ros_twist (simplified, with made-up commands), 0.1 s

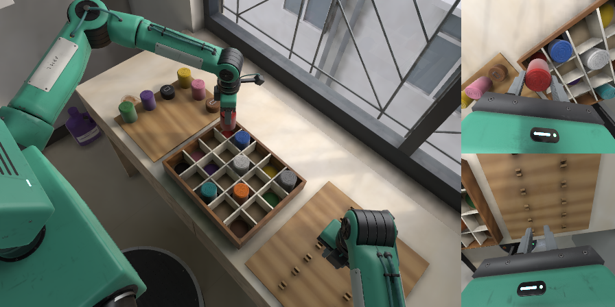R 503 -382 189, 0 0 -100, 1 -100 0, 25. L 649 138 136, 0 0 -100, -71 -71 0, 52. Base. Camera 191 -337 935, 38 38 -85, 73 -68 2

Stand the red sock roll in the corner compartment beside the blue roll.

right_twist: {linear: {x: 0.000, y: 0.000, z: 0.000}, angular: {x: 0.00, y: 0.00, z: 0.00}}
right_gripper: {position: 0.025}
left_twist: {linear: {x: 0.002, y: 0.000, z: -0.035}, angular: {x: 0.00, y: 0.00, z: 0.00}}
left_gripper: {position: 0.042}
cmd_vel: {linear: {x: 0.000, y: 0.000}, angular: {z: 0.00}}
